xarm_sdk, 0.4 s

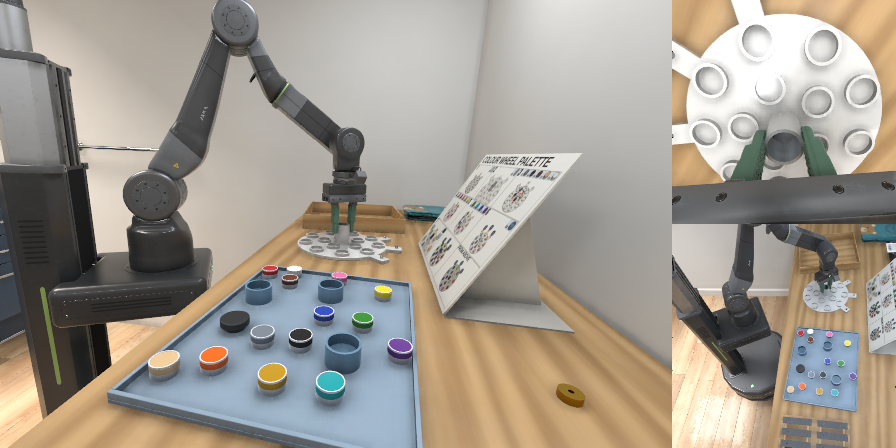R 516 -86 53, 0 -1 -100, -99 -16 0, 36. Camera 228 -847 249, 32 92 -22, 95 -32 5
arm.set_servo_cartesian([515.5, -85.8, 53.1, -179.9, -0.3, -80.8])
arm.set_gripper_position(278)

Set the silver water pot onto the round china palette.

arm.set_servo_cartesian([515.0, -85.7, 50.6, -179.5, 0.1, -111.2])
arm.set_gripper_position(203)
